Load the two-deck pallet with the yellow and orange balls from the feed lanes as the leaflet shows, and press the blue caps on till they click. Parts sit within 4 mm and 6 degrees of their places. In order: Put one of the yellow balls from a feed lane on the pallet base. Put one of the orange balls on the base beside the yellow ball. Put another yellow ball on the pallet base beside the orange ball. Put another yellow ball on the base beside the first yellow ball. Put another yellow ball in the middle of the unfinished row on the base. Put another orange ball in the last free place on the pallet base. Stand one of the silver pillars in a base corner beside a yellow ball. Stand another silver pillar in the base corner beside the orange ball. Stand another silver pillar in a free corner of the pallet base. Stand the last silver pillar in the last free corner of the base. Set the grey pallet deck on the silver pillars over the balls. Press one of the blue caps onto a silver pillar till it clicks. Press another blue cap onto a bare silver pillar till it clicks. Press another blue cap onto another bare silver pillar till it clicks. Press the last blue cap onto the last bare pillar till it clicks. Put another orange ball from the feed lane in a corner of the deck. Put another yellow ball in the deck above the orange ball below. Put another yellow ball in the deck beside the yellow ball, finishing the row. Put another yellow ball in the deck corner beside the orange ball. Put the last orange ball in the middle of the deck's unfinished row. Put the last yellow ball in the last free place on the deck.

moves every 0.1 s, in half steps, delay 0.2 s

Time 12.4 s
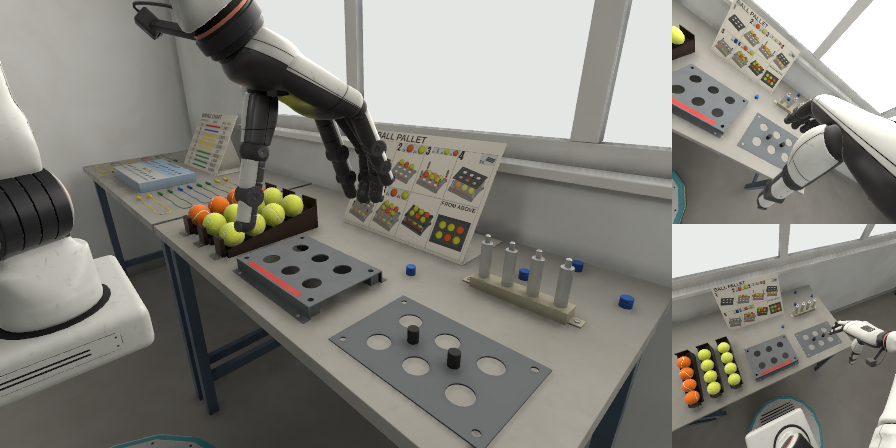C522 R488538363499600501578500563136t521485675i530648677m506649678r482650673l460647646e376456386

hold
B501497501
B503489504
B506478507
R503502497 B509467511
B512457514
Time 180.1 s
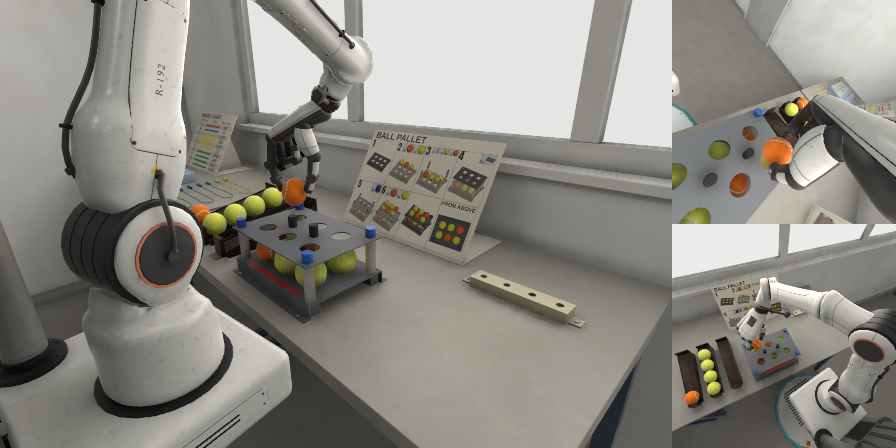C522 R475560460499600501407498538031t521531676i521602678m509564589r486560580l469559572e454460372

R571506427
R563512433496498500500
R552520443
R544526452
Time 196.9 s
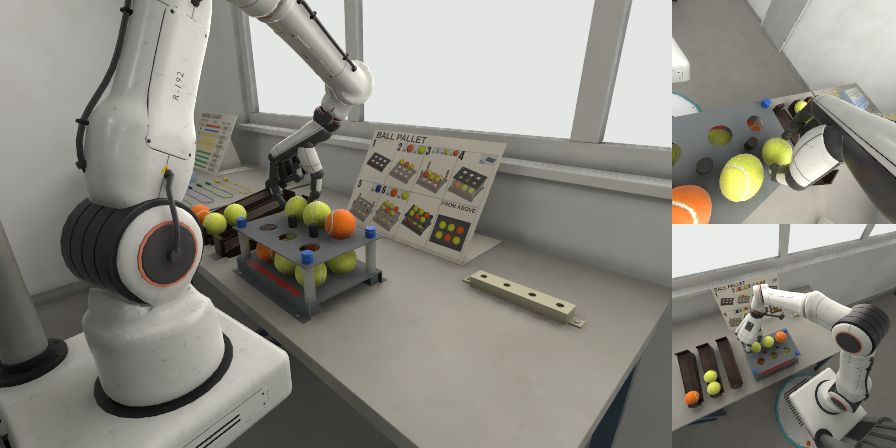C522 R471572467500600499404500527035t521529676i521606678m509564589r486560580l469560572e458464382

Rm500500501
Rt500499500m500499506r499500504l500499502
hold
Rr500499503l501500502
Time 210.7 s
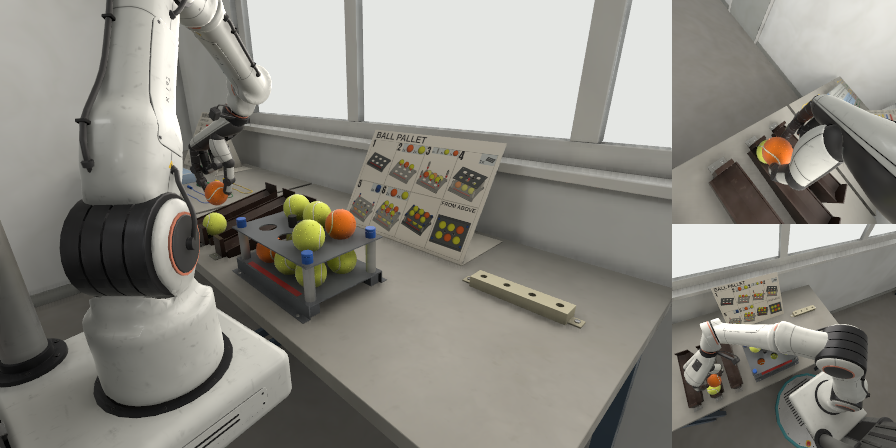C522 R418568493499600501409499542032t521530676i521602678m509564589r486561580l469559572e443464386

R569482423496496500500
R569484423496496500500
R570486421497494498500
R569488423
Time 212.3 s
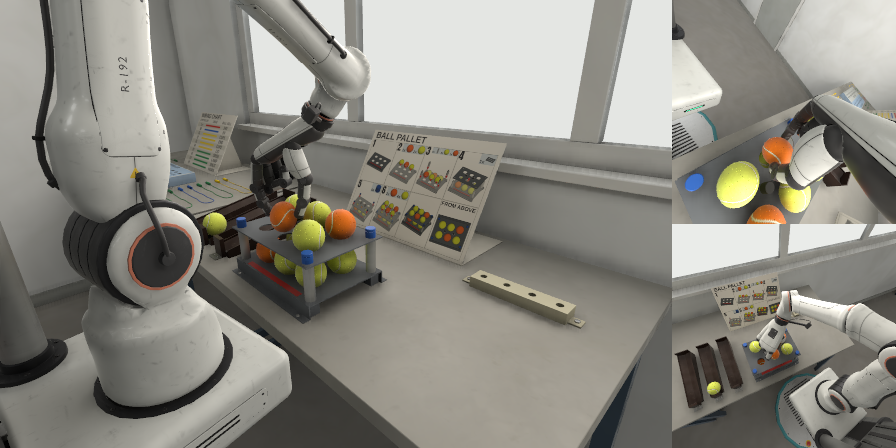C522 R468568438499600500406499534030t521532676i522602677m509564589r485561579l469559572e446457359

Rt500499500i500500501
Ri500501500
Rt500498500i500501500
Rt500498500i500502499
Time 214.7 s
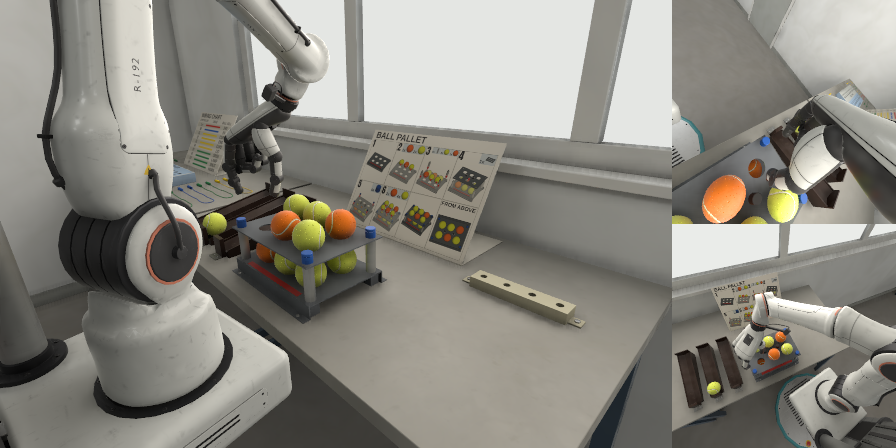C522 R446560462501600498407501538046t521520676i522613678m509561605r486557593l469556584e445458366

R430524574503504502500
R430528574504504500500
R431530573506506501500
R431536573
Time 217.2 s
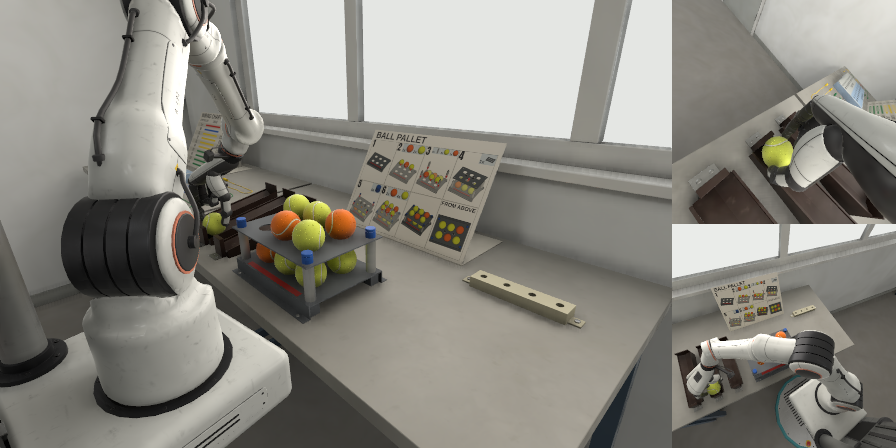C522 R406594503500600499411500546037t521526677i521607678m509561604r486557592l470556583e439475405

R503470495m500500495r500500496l501501497
R512456484m500500496r500501496l500501497
R526448469500498500500m500500496r500501496l500501497
R541442453500496500500m500500496r500501496l500501497
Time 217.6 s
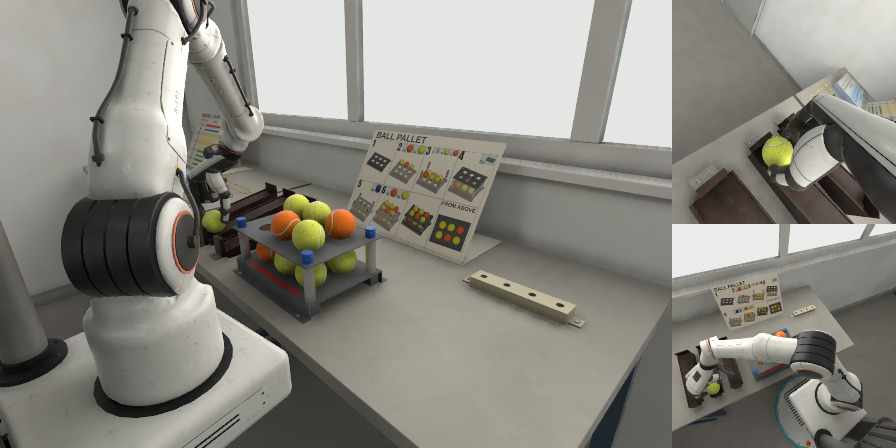C522 R407590503500600499411500546034t521528677i522605678m509561597r486557587l470557578e439473402

R553446441497494501500m500500496r499501496l500501497
R560450434497494501500m500501497r499501497l500501497
R563454433498496499500t502511498i501489498m500502498r499501497
R565458430498496499500
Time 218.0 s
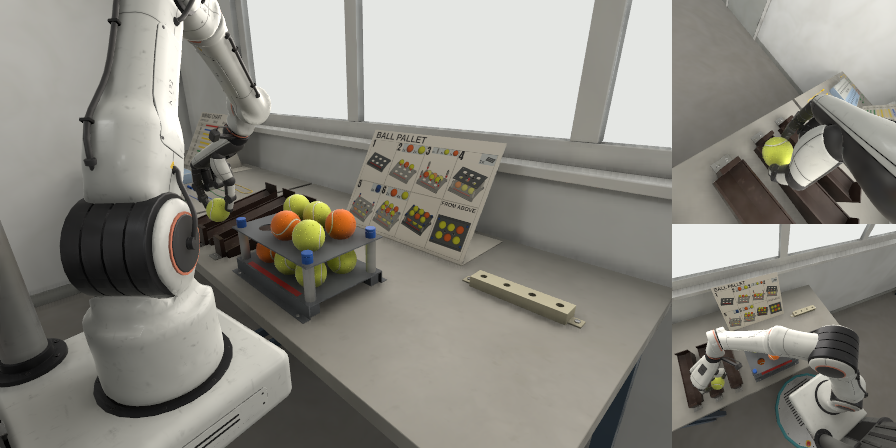C522 R416578493499600500410499543033t521529677i522604678m509561592r486559582l469559574e443465390

R565462430496494500500m500502498r500502499l500500499
R565464430496494500500
R566466428496494500500
R567470426496494500500
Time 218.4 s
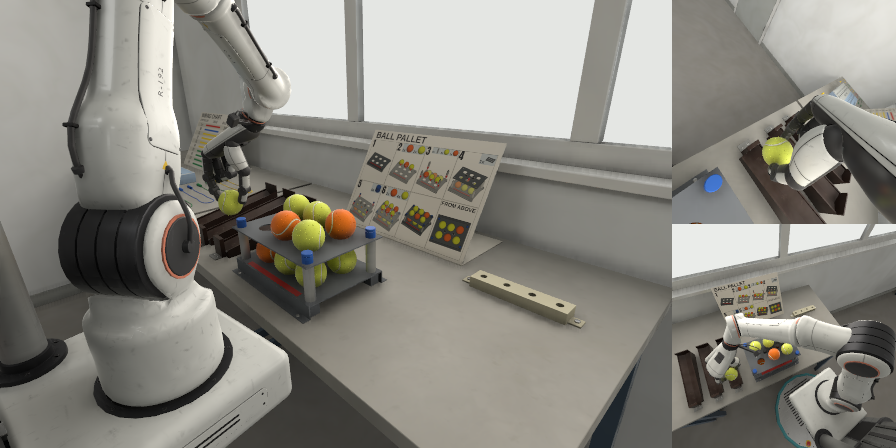C522 R429570480499600501409499541032t522530676i522603678m509563590r486560580l469559572e445461379

R565476430494494499500
R562484435495494497500
R556492441
R546508449496496500500
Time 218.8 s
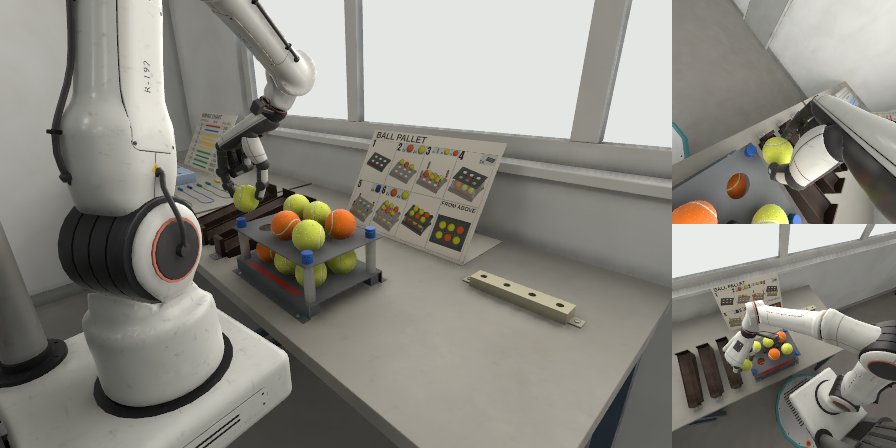C522 R445563463499600501407499536032t522531676i522603678m509564589r486561580l469559572e445458366

R538522458496496500500
R523532474
R510534487t500509499
R503528495
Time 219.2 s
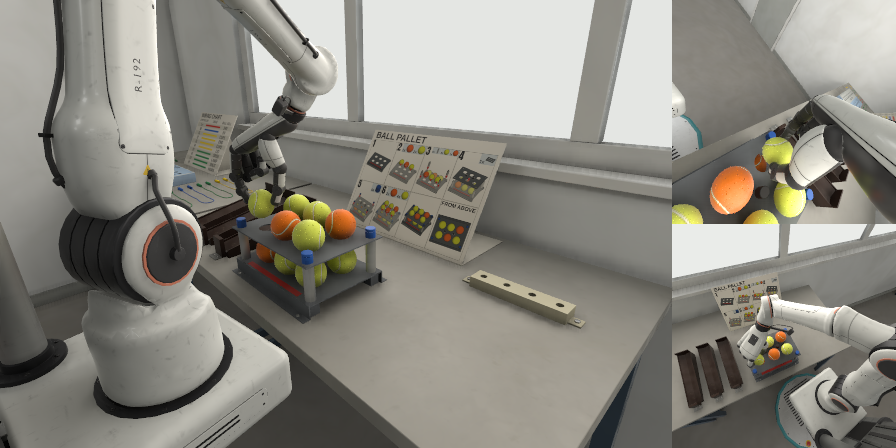C522 R454566453499600500406499534031t522531676i522602678m509564589r486561580l469559572e446457364

R501518498t499507499i500493499
R501508498t500502500i500498500
Rt500499500i500501500
Rt501498500
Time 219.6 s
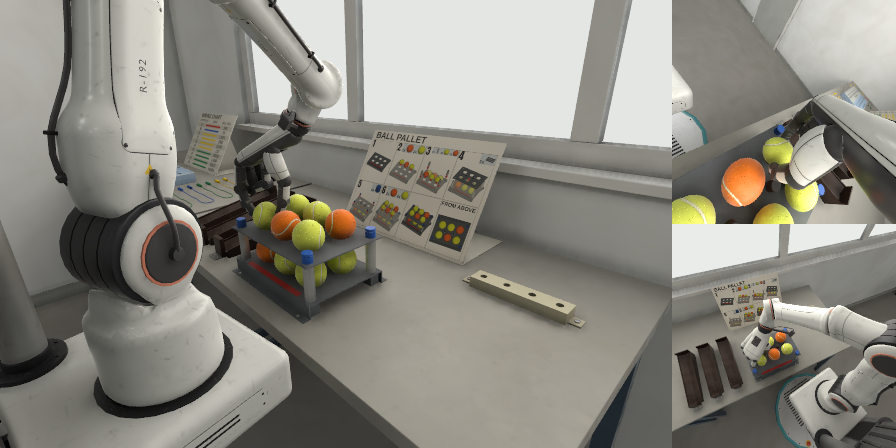C522 R455572453499600499406500534031t521531676i521602678m509564589r486561580l469559572e447458366

Rt501498500i501502500
Rt500498500i500502500
Rt500496500i500504500m500499503r500499502l500499502
hold
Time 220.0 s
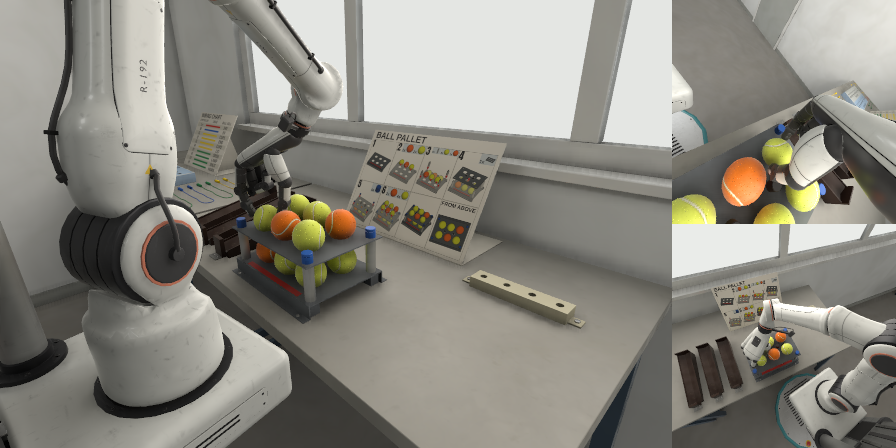C522 R455572453499600499406500534034t522529676i522605678m509564589r486561580l469559572e447458366

Ri500501500
Rt500499500m500499505r500499503l501500502
Rm500499506r500500504
Rr500499503l501500502
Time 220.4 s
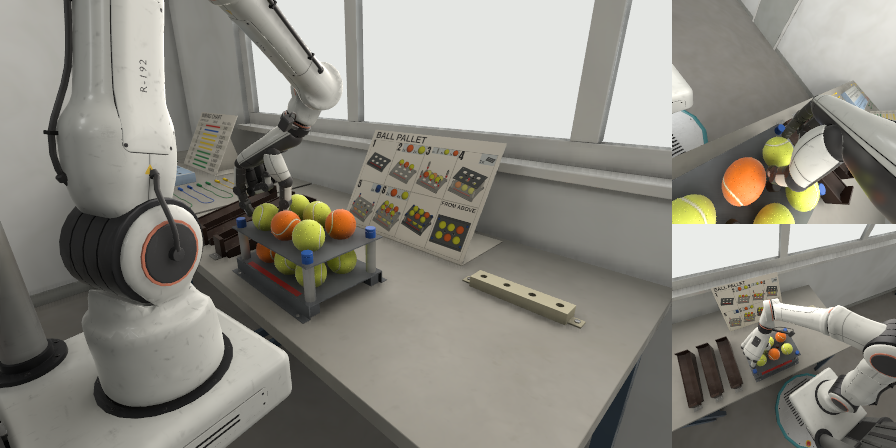C522 R455572453500600499406500534039t522525676i522608678m509563592r486560582l468558574e447458366

Rr500499503l500499502
Ri500501500
Rl501499502
R501496498
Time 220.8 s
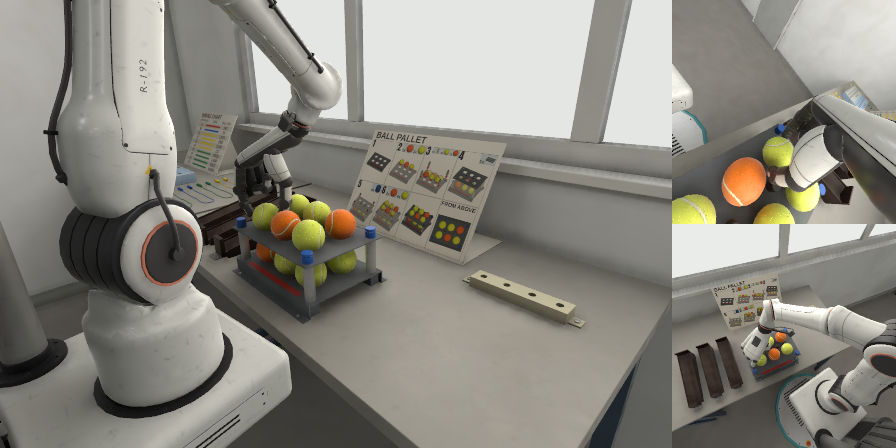C522 R455572453500600499406500534039t522525677i522608678m509562598r486558587l469557577e447458366

R501486498
R501472498t500497500i500502500m500500501r500500501l500500501
R507456497t500492500i500508500m500500504r500500503l500500502
R517444496t500487500i500513500m500500506r500499504l500500502
R533432492t500484500i500515500m500500505r500499504l500500502
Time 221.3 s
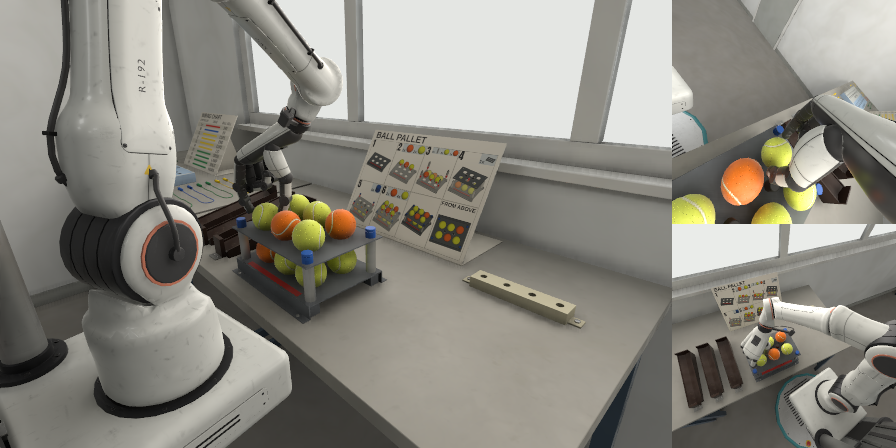C522 R455567453500600499406500534042t522523677i522610678m509562598r486558588l469557579e446457364

R547424492m500500503r500500503l500500502
R555426492r500500502l501500502
R555434492m500500501l501500502
R552444492r500500501
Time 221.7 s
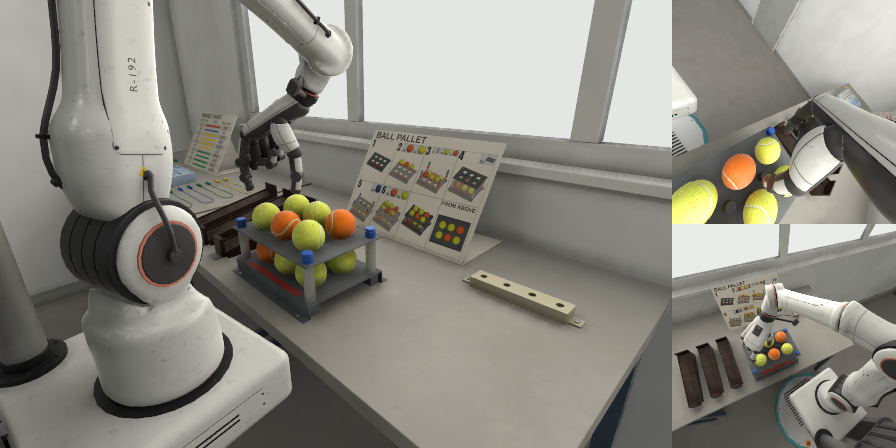C522 R463552452499600500406499534066t522506677i522626678m509562604r486557593l469557582e446457361

R545452492l500499501
R538464493l500499501
R534474495
R524490496498498499500l501500501
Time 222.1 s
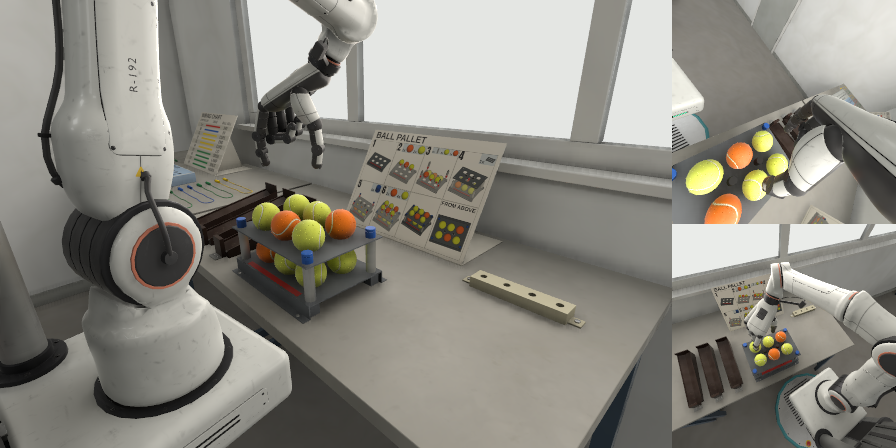C522 R474540451499600500406499534068t522505677i522626678m509562605r486557594l469556584e448457362

R514502497
R507504497
hold
hold
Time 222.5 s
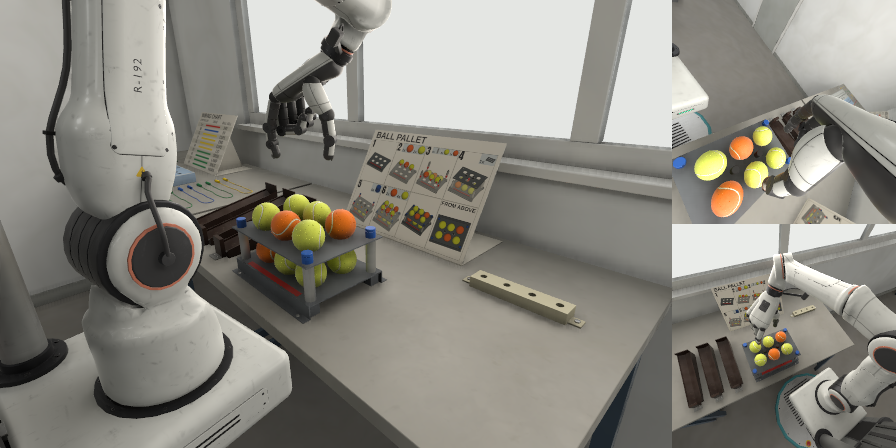C522 R478539450499600500406499533068t522505677i522626678m509562605r486557594l470556585e450458364

hold
hold
hold
hold
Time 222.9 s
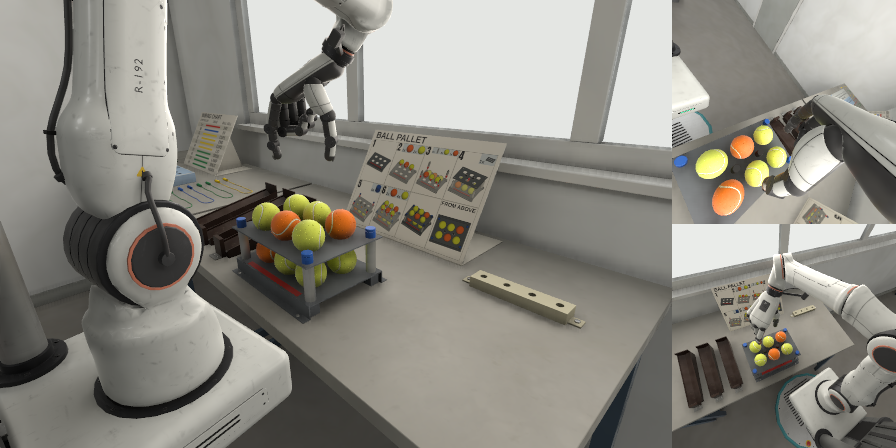C522 R478539450500600499406500533068t522505677i522626678m509562605r486557594l470556585e450458364

hold
hold
hold
hold
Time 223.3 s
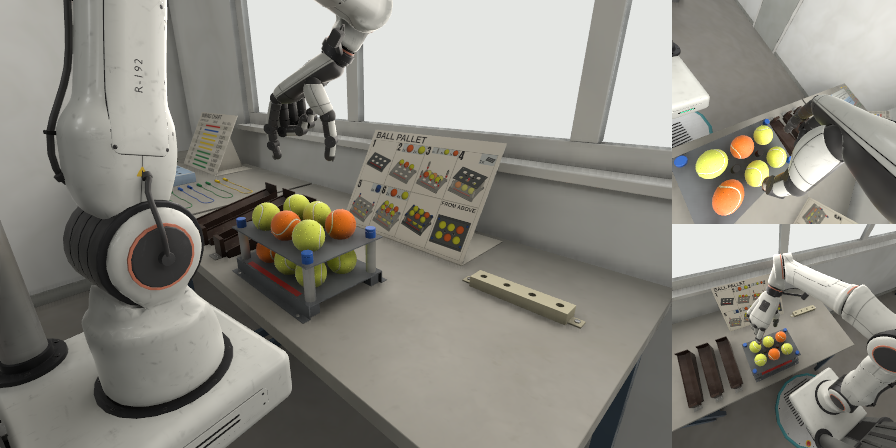C522 R478539450500600499406500533068t522505677i522626678m509562605r486557594l470556585e450458364

done
